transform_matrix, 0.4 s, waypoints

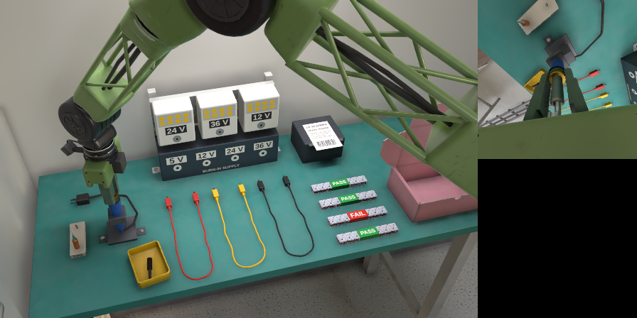R 1009 -29 135, 0 0 -100, 36 -93 0, 26. Base. Camera 431 522 931, 32 -67 -67, -90 -43 0
matrix: 0.932 0.362 0.001 1.009 0.362 -0.932 0.003 -0.029 0.002 -0.003 -1.000 0.135; gripper: 0.026
base: 0.000 0.000 0.000

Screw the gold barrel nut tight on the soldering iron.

matrix: 0.932 0.361 0.001 1.009 0.361 -0.932 0.003 -0.029 0.002 -0.002 -1.000 0.135; gripper: 0.044
